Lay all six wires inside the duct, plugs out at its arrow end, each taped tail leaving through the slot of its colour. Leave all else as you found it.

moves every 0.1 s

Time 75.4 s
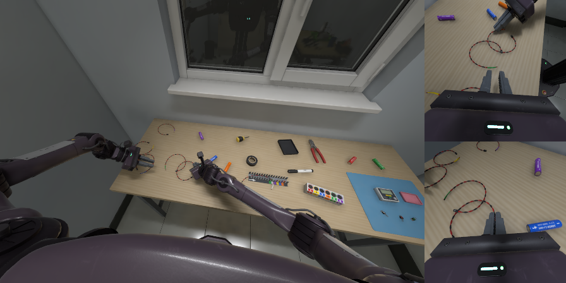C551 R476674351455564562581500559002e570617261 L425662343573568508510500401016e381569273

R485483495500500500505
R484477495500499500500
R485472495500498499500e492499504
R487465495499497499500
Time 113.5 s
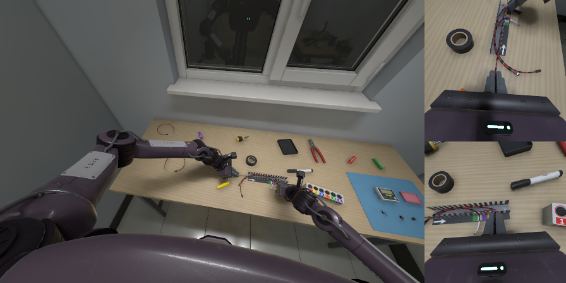C551 R589674324510575565599501484003e616597211 L535676335567574496493500400002e431583309

R499500497500500499510 L499498500
R499500497500500499508 L499498499
R498499498
hold
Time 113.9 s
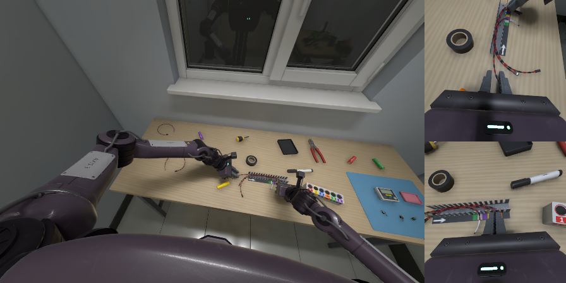C551 R589674323510575565599500484003e616597211 L535676335567574496493500400015e431583309

hold
hold
hold
hold
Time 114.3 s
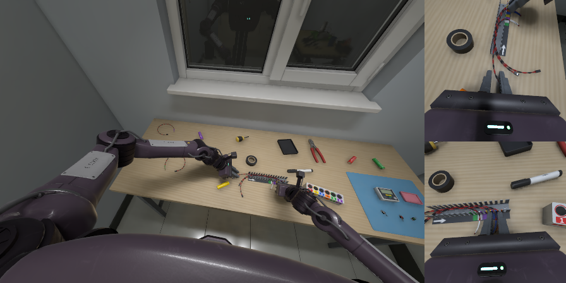C551 R589674324510575565599500484011e616597211 L536675335567574496493500400015e432583309

hold
L490491500
L481482501
L477479501
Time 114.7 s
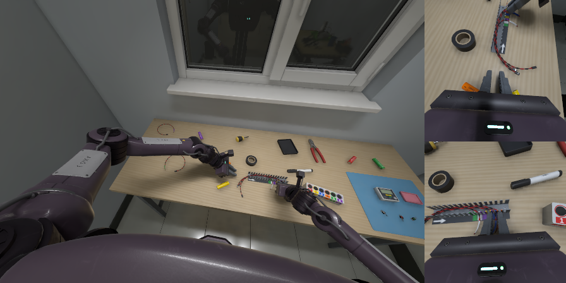C551 R589674324510575565599500484011e616597211 L530671336567574496493500400015e427580309

R499498498 L478481501
R498493496 L480486502500498500500
R496486495500498500500 L482490503500496500500
R488480495500495500500 L475490505500494499500
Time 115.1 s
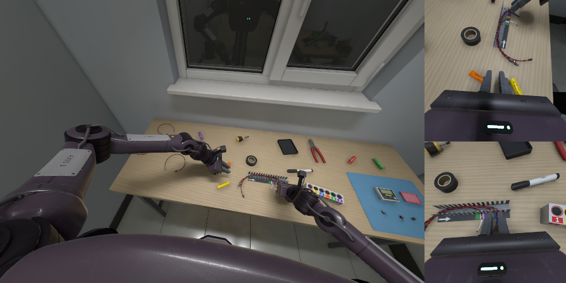C551 R588670322509575565599500487011e617595210 L522665337567574499497501400015e418576308

R479476496500492500500 L465487509500492499500
R467476499500488500500 L456489511500490498500
R458481502500484500505e498506507 L451492512500488498500
R453489505500482500500e492514510 L449496513500488498500
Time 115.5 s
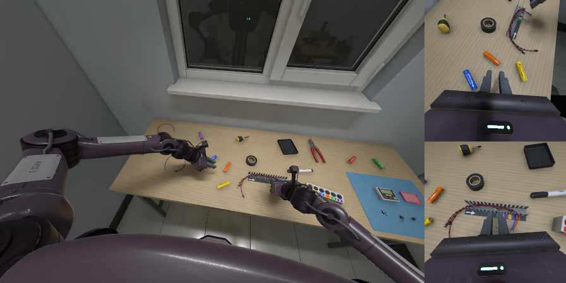C551 R573661323495575565600500507011e619593211 L502661342568573510514501401015e402572300

R451494506500481500500e490518514 L450498514500488498500
R450498507501481500500 L450500513500488498500
R449500507501481501500 L450500513501489499500
R449500506500480501500 L449499513501489499500
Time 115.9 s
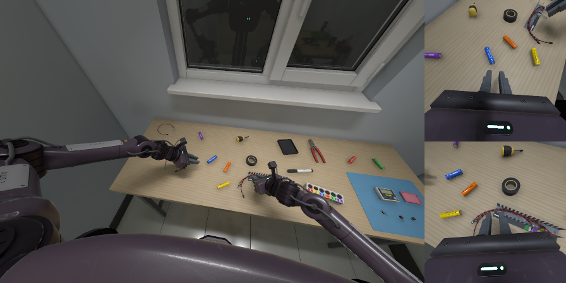C551 R551661326476575562593500536016e614601218 L480661349567571523532501405015e390569289

R450500506500481500500 L450499513500488498500
R450500506500481500500 L450499513500488498500
R450500506500481501500e478518529 L450499513501488499500
R450500506500481501500e476516530 L449499513502488499500
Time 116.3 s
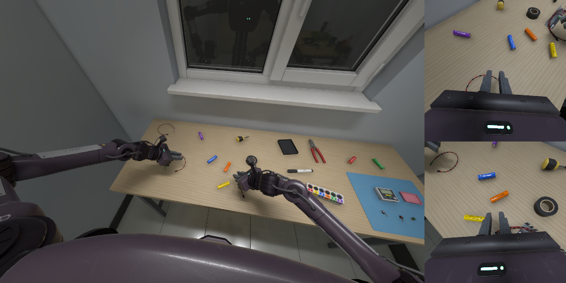C551 R528661329459575552579500561016e606610230 L457660355563569535549500413015e383566279

R450500505500481500500e476513533 L449500512501488499500
R451500505500481500500e475510535 L450499512501488499500
R452500505500481501500e473508536 L451499513501488498500
R454499505500482501500 L451499513501488499500
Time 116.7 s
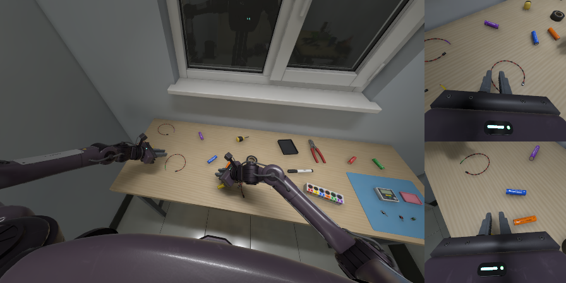C551 R506662332446575538558500582016e595614245 L435660361557567547564500423015e379563272

R457500505500483500500 L451499513501488499500
R465499504500486500500 L451502512502488499500
R476499502500490501500 L452506512502489499500
R488499500500495501500 L458511510501489499500
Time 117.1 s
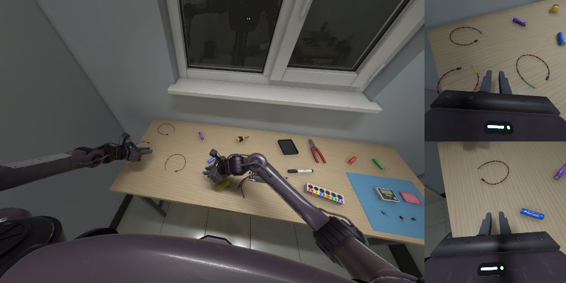C551 R492662333439574527541500591016e586614257 L413663366549565558577500436015e379563269

R496500499 L465514508501490499500
L475512506501493500500
R501499499501500500500 L484508504501495500500
L493503501
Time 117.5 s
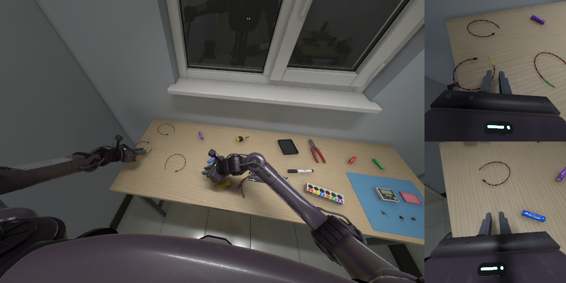C551 R491662333439574527541500591016e585614258 L402668369543564563583500444015e380567271

L498500499
L501499499
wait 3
R502499499 L502498499
R503499499
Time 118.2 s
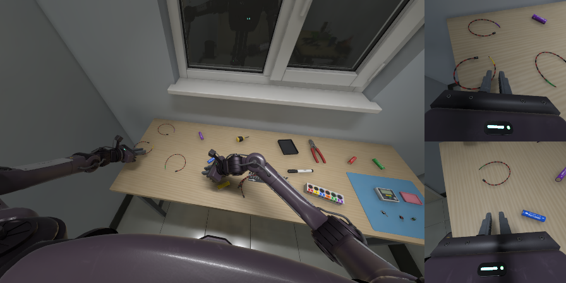C551 R492662333439574527541500591016e585614258 L403668369543564563583500444015e380567271

L502498499
hold
hold
hold
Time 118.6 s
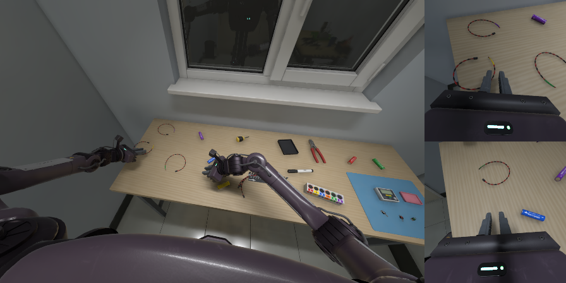C551 R492662333439574527541500591016e585614258 L403668369543564563583500444015e380567271

L502504502
L503509505
L503514507e511511516
L503516507500500500495e512514516
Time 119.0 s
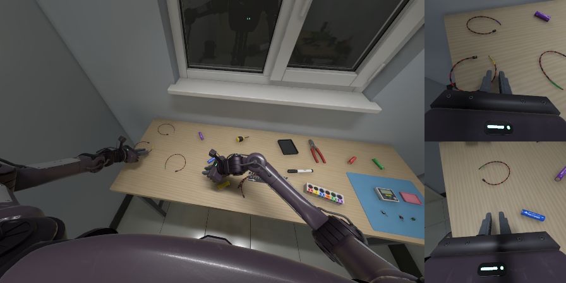C551 R492662333439574527541500591016e585614258 L404673372543564563583500444015e382570275

L503511505
L501507500
L500502499
hold
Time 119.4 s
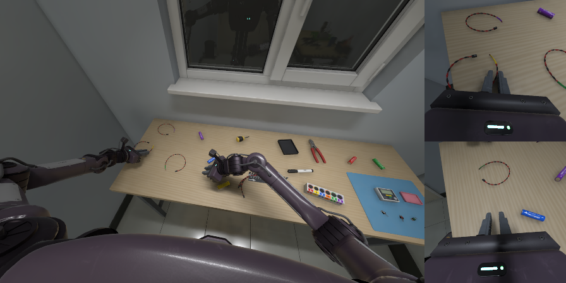C551 R492662333439574527541500591016e586614258 L404676373543564563583500444011e385573277

L501499498500499500497
hold
L501499499500500500497
hold
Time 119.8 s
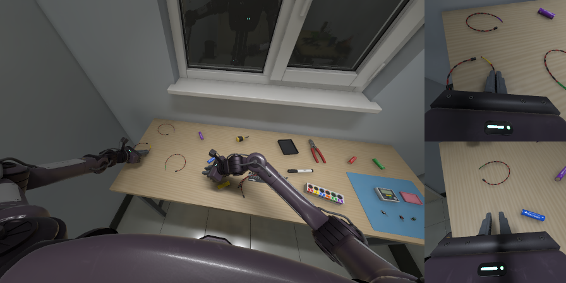C551 R492662333439574527541500591016e585614258 L404676373543564564583500444002e385573277

L501499499
hold
hold
L501495499500500500505
L500489500
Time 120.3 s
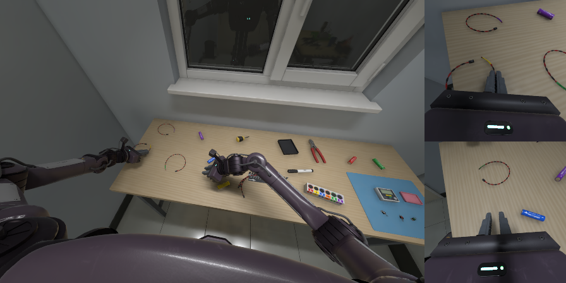C551 R492662333439574527541500591016e585614258 L404675373543564563583500444002e384573276

L499481501501501501500
L498474500500502501500
L498466500500504500500
L499459500500505499500
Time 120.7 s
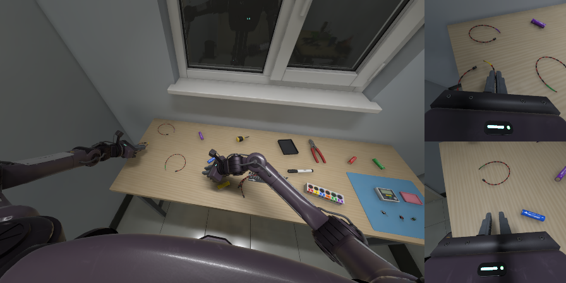C551 R492662333439574527541500591016e585614258 L403663373545564562581500441003e381566273

L502455498500506500500
L506454494500507500500
L512458488500507500500
L519463483500507500500
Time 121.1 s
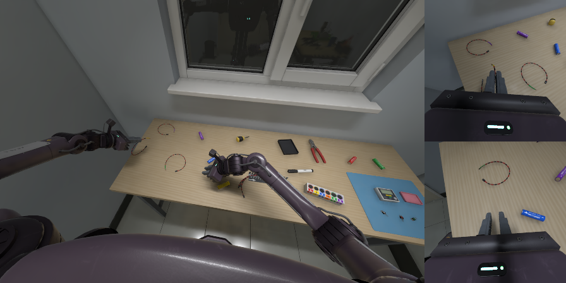C551 R492662333439574527541500591016e586614258 L406644370551564557575501433003e376558265

L526470478500508500500
L531479472500508500500
L535487469500508500500
L538492467500508499500
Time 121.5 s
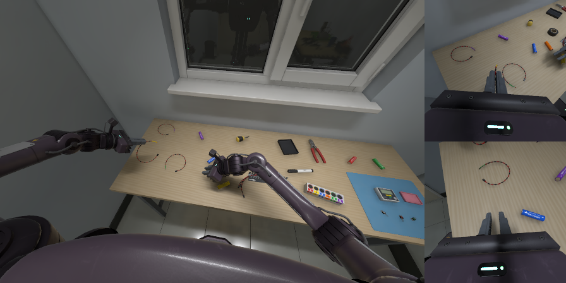C551 R492662333439574527541500591016e585614258 L420636358557564551566501425003e374553256

L539496466500508499500
L539498465500508500500
L539499464500507500500
L540500464500507500500
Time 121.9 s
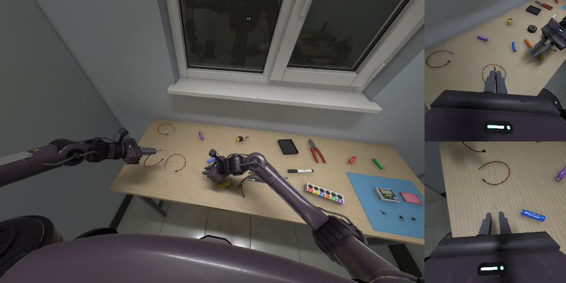C551 R492662334439574527541500591016e585614258 L438635343563564544557501418003e373550250

L539500465500508500500
L539499465499508500500
L539499465499508500500
L539500464500508500500
